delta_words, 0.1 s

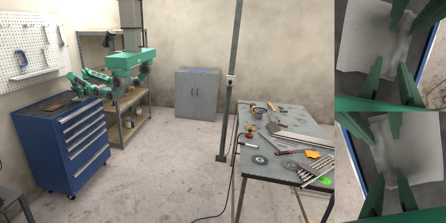R -855 668 1939, -7 97 -23, -95 0 30, 24. L -881 668 1874, 8 97 23, 96 0 -29, 29. Base. Camera 774, -1 40 91, 100 1 0

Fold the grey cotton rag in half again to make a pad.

R up 10 tipaway 0 L left 1 up 10 tipaway 0 B500500500
